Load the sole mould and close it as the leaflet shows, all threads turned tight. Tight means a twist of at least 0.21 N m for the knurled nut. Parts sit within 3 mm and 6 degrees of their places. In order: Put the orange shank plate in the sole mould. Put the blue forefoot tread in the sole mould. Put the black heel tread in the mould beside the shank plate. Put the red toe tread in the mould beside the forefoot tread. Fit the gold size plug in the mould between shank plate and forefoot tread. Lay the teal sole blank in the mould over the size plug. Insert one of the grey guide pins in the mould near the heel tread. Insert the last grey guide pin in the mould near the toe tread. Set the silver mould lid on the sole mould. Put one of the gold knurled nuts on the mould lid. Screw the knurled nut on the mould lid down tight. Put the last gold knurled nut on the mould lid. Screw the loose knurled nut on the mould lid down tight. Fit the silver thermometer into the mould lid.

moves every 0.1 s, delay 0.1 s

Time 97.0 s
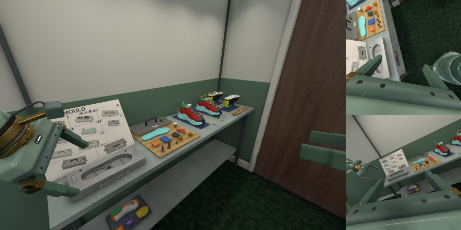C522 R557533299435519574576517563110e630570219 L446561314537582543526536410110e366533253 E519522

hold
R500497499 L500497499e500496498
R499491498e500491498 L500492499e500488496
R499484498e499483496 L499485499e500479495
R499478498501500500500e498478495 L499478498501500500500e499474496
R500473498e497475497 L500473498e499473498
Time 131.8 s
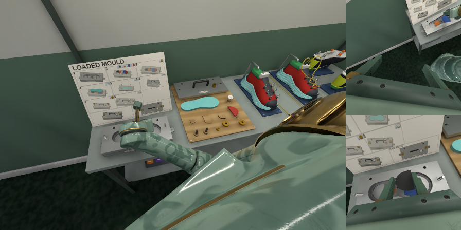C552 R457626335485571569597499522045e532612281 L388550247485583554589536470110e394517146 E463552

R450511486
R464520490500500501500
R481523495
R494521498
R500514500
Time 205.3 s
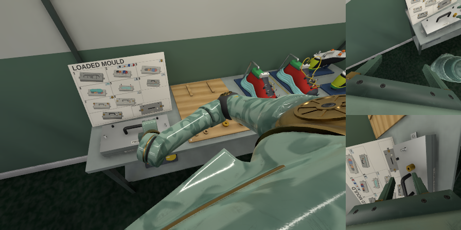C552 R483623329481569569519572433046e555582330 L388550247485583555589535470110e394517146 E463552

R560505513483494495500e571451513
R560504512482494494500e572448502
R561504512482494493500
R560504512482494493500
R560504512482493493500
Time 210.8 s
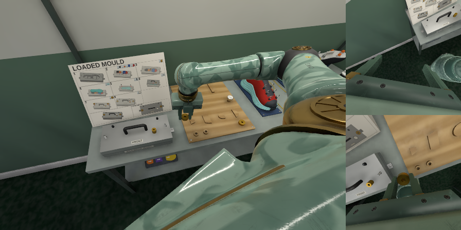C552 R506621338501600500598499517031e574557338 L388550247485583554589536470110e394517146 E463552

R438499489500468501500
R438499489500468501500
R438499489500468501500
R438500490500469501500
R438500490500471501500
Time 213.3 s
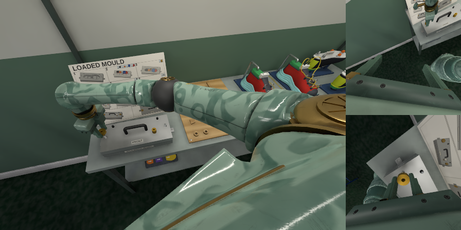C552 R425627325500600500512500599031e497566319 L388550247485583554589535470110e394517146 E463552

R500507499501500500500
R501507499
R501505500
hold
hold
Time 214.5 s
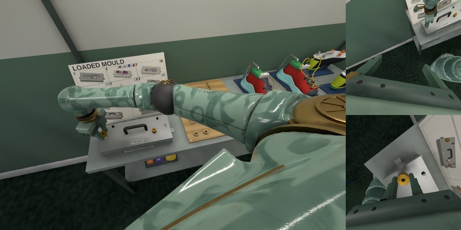C552 R425631324500600501512499599031e497568317 L388550247485583554589535470110e394517146 E463552

R500504500
R501504500
R500504499
R500504500
R500504500
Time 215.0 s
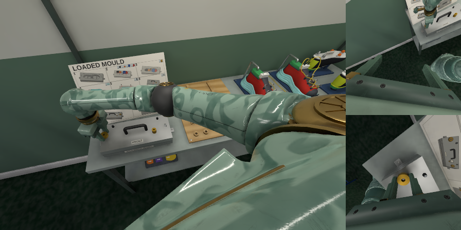C552 R425634324500600501512499599031e497568317 L388550247485583554589535470110e394517146 E463552

R500504500
hold
R500499500
hold
hold
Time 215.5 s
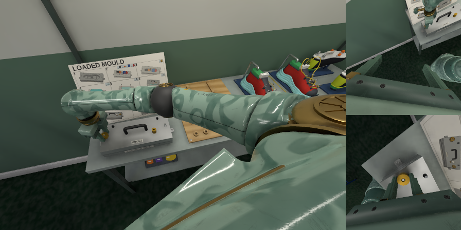C552 R425635324500600501512499599031e497569316 L388550247485583554589535470110e394517146 E463552

hold
hold
hold
R500499500500523500500
R500499500500546500500
R500499500500555500500
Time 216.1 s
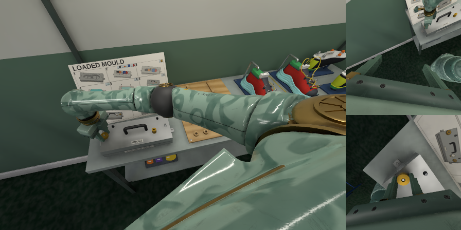C552 R425635324500600501543499590031e496569316 L388550247485583555589535470110e394517146 E463552

R500499500500556501500
R500499500501556500500
R500499500500556500500
R500499500500557500500e500497502
R500499500500557500500
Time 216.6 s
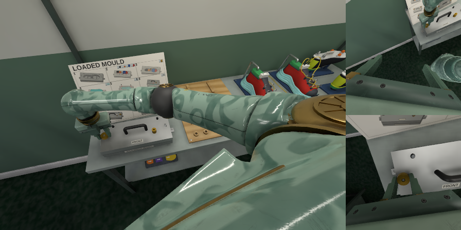C552 R425635324500600500599500511031e496569316 L388550247485583555589535470110e394517146 E463552

R500499500500556500500
R500499500500556500500
R500500500501557500500
R501500500500556500500
R501500500500556500500
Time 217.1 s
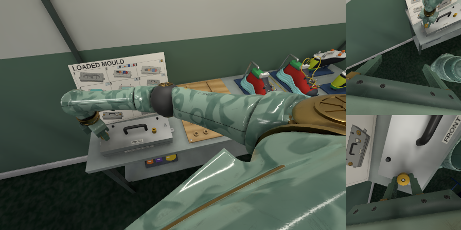C552 R425635324500600501568500427031e496568316 L388550247485583555589535470110e394517146 E463552

R501500500500556500500e500497502
R501500500500556500500
R501500500500557500500
R501500500500556500500
R501500500500556500500
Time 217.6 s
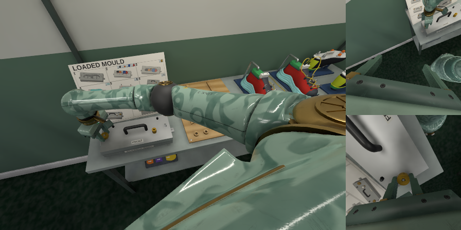C552 R425635324500600500472500404031e497568317 L388550247485583554589535470110e394517146 E463552

R501500499500556500500
R501500499500556500500
R500500499500557500500e499496501
R500500499500556500500
R500500499500556500500
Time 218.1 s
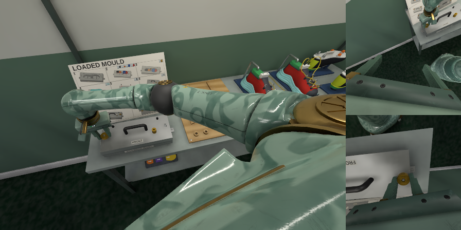C552 R425635324500600501401500484031e496567317 L388550247485583555589536470110e394517146 E463552

R500500499500556500500
R500500499500557500500
R500500499500553500500
R500499499500533500500
R500499499500512500500
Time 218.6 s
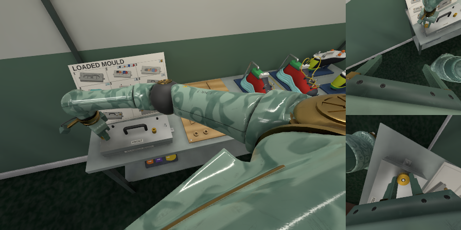C552 R425635324500600501426500567031e496567317 L388550247485583554589535470110e394517146 E463552

R500499499500502500500
hold
R500500499500496500510
R500500499500477500500
R500499500500457500500
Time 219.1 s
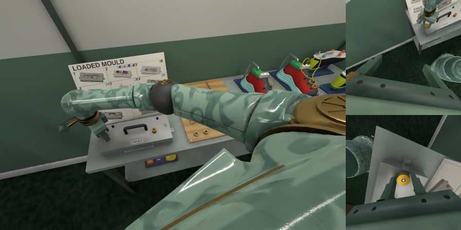C552 R425635324500600501419500559041e496567317 L388550247485583555589535470110e394517146 E463552

R501499500500447500500
R501500500500444500500e500499501
R501500500500444500500
R500499501500444500500
R500500500500444500500
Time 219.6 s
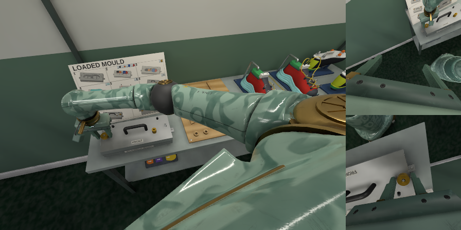C552 R425635324500600501407500464041e497567317 L388550247485583554589535470110e394517146 E463552

R500500500500444500500
R501500500500445500500
R501499500500444500500
R500499500500444500500
R500500500500444500500e499498500
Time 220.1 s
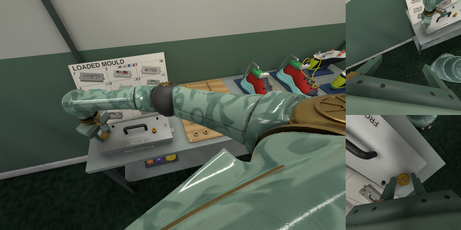C552 R425635324500600500482500402041e497568317 L388550247485583554589535470110e394517146 E463552

R500500499501444500500
R500499500501445500500
R501500500500445500500
R501500500500444500500
R500499500500444500500
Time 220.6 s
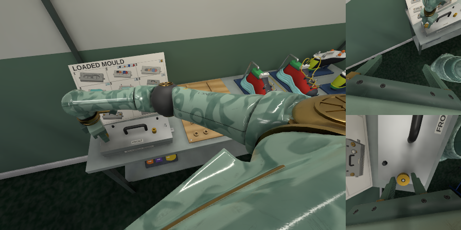C552 R425635324500600500567500426041e497568317 L388550247485583554589535470110e394517146 E463552

R500499500500444500500
R500500499500444500500
R500500499500445500500
R500500500500445500500e500498500
R501499500500444500500
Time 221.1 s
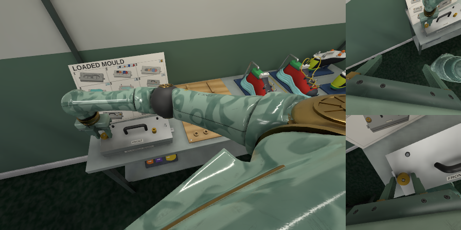C552 R425635324500600500598500519041e496569316 L388550247485583554589535470110e394517146 E463552

R501499500500444500500
R500499500500444500500
R500500500500445501500
R500500500500444501500
R501500500500444500500
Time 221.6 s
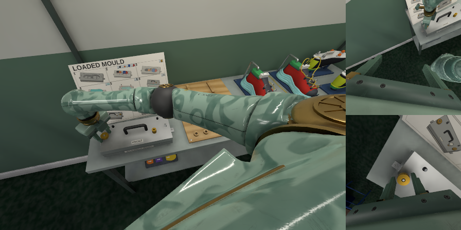C552 R425635324500600500535500594041e497569316 L388550247485583554589535470110e394517146 E463552

R500499500500448500500
R500500500500467500500e500497501
R500500500500488500500
R501499500
hold
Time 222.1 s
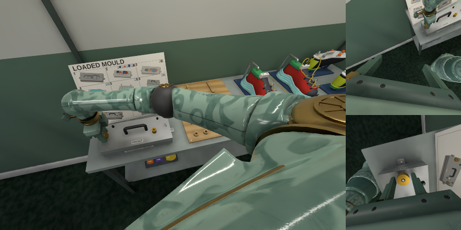C552 R425635324500600500476500597041e496569316 L388550247485583554589535470110e394517146 E463552

hold
R500500500500523500460
R500500500500545500500
R500500499500555500500
R500500500500556500500
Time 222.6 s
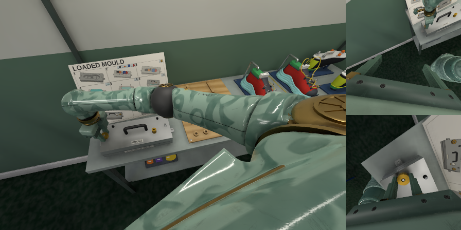C552 R425635324500600500517500599030e496569316 L388550247485583555589535470110e394517146 E463552

R500500500500556500500
R500500500500556500500
R500500500501556500500e500498502
R500500500500556500500
R500500500500556500500
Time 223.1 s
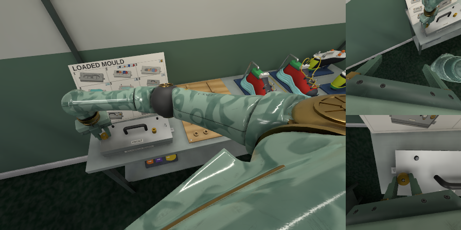C552 R425635324500600500596500527029e497569316 L388550247485583554589535470110e394517146 E463552

R500500500500556500500
R500500500500556500500
R500500500500556500500
R500500500500556500500
R500500500500553500500e499496501
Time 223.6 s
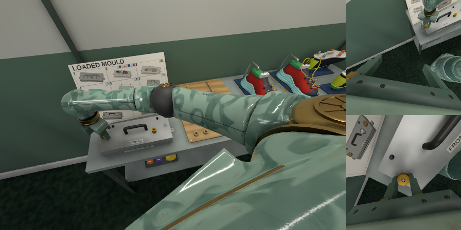C552 R425635324500600501580500440029e497569316 L388550247485583555589535470110e394517146 E463552

R500500500500541500500
R500500500500527500500
R500500500500520500500
R500500500500519500500
R500500500500518500500
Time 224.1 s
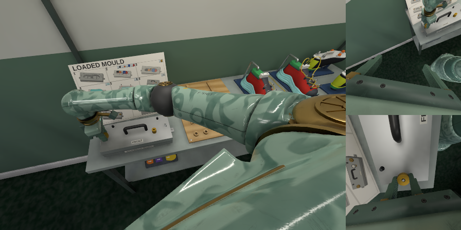C552 R425635324500600501527501404029e496568317 L388550247485583554589535470110e394517146 E463552

R500500500500520500500
R500500500500533500500
R500500500500548500500
R500500500500555500500
R500500500500555500500
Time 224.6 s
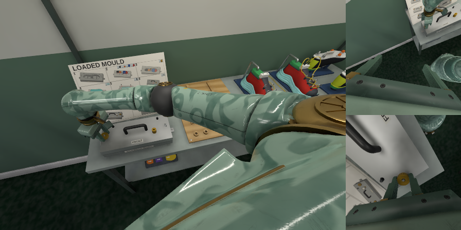C552 R425635324500600501460501408029e496568316 L388550247485583555589535470110e394517146 E463552

R500500500500555500500
R500500500500556500500e500496502
R500500500500556500500
R500500500500556500500
R500500500500556500500
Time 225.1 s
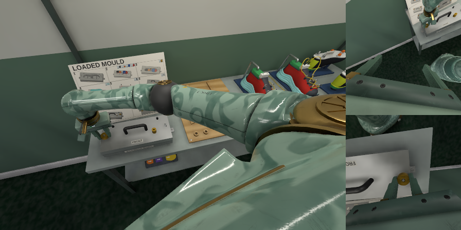C552 R425635324500600501401500486029e496567317 L388550247485583554589535470110e394517146 E463552

R500500500500556500500
R500500500500556500500
R500500500500552500500
R500500500500533500500
R500500500500513500500
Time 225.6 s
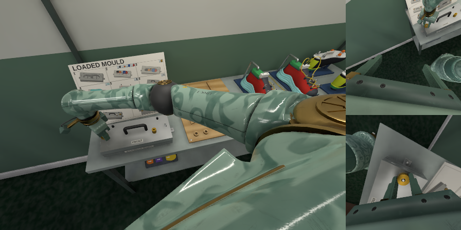C552 R425635324500600500426500568029e496567317 L388550247485583555589536470110e394517146 E463552

hold
hold
R500500500500477500512
R500500500500454500500
R500500499500444500500e500498500
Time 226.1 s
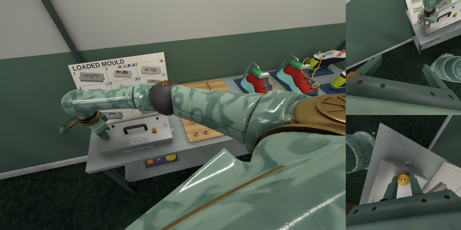C552 R425635325500600501410500543041e496567317 L388550247485583554589535470110e394517146 E463552

R501500499500445500500
R501499500500444500500
R501500500500444500500
R500500500500444500500
R500500500500444500500
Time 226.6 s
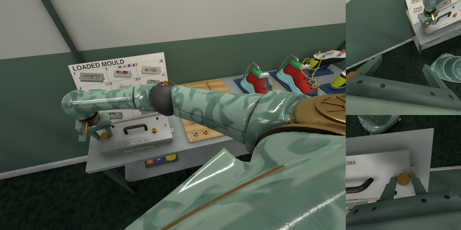C552 R425635324500600501411500454041e496568317 L388550247485583554589535470110e394517146 E463552

R500499500500444500500
R500499499500444500500
R500499499500445500500
R501500500500444500500e500498501
R501500500500444500500
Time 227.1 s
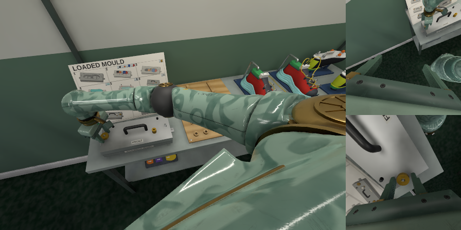C552 R425635324500600500503500400041e497568316 L388550247485583554589535470110e394517146 E463552

R500499500500445500500
R500500500500444500500
R500500500500444500500
R501500500500444500500
R501499500501445500500
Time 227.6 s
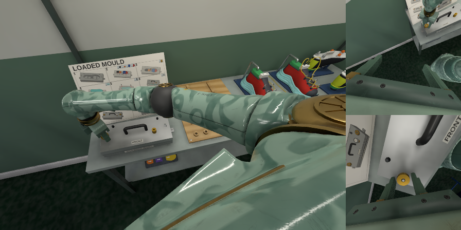C552 R425635324500600500581500441041e496569316 L388550247485583554589535470110e394517146 E463552

R500499500501444500500
R500500500500444500500
R500500499499444500500e500499501
R501500500500444500500
R500499500500444500500
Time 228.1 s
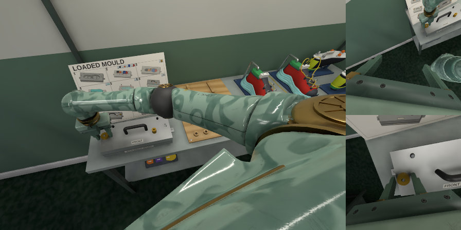C552 R425635324500600500592499538041e496569316 L388550247485583554589535470110e394517146 E463552

R500499500500444500500
R500499499500445500500
R501500500500445500500
R501500500500444500500
R500500500500448500500e500498501
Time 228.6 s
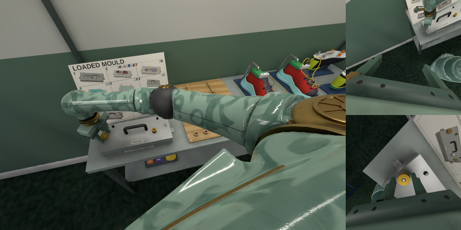C552 R425635324500600501506499600041e497570316 L388550247485583554589535470110e394517146 E463552

R500500500500466500500
hold
hold
hold
R500499500500523500460
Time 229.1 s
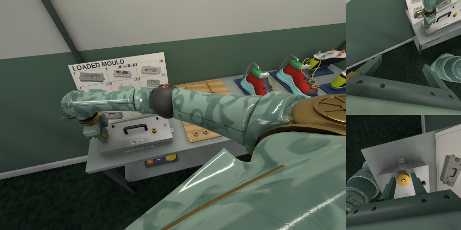C552 R425635324500600501476499597041e496569316 L388550247485583554589535470110e394517146 E463552

R500499500500545500500
R500499500500555501500
R500500500500556501500
R500500500500556500500
R500500500500556500500
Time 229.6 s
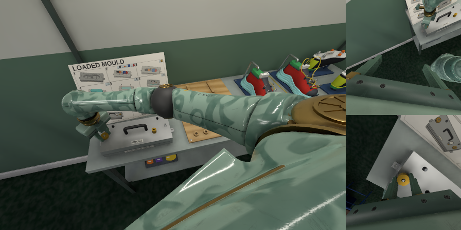C552 R425635324500600501555499583029e496569316 L388550247485583555589535470110e394517146 E463552

R500500500500556500500e501497502
R501500500500556500500
R501500500500556500500
R500500500500555500500
R500500499500555500500
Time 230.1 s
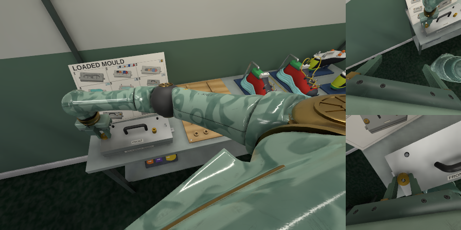C552 R425635324500600500599500487029e496569316 L388550247485583555589535470110e394517146 E463552

R500500500500556500500
R500500500500556500500
R500500500500554500500e500496501
R500500500500541500500
R500500500500527500500
